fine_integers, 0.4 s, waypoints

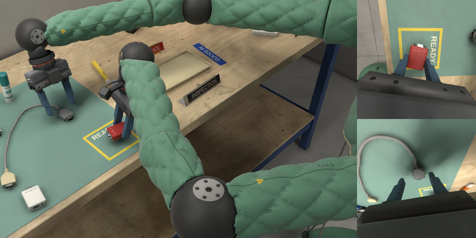R 973 -139 40, -26 27 -93, -71 -70 0, 62. L 795 -59 34, 22 14 -97, 53 -85 -1, 41. Camera 668 850 874, -2 -75 -66, -100 0 3
97280,-13946,3991,-27159,11419,5289,6249,79513,-5880,3372,-29213,-8353,-3835,4080

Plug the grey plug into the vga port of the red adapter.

97304,-13934,3959,-27160,11417,5289,6249,81745,-6231,3550,-30882,-2187,-4045,3094
